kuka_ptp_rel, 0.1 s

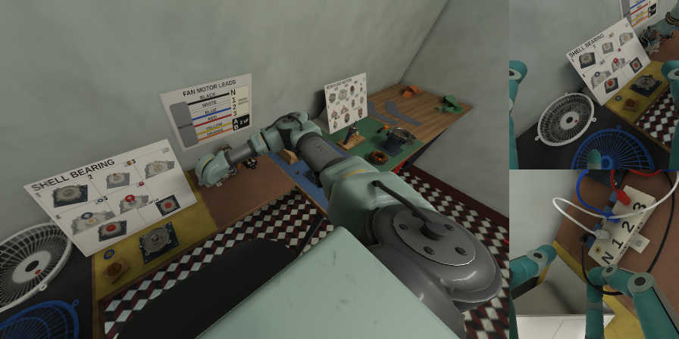R joints 79 28 -108 98 55 -76 -65, 616 -128 98, 63 -2 -78, -78 3 -63, 28, tips 0 -52 147, 3 0 142, -9 6 145. L joints -31 45 79 110 -89 101 -152, 283 510 375, 80 -54 -25, -50 -84 21, 142, tips 0 82 147, 71 -41 147, -71 -41 147. Torso joints 444. Base. Head -33 48. Camera 91 -41 676, 57 -37 -74, -54 -84 0

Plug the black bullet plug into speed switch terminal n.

R: PTP_REL {A1 0.07, A2 -0.07, A3 0.05, A4 0.04, A5 0.15, A6 -0.14, A7 0.04}
R: GRIP(24.9)
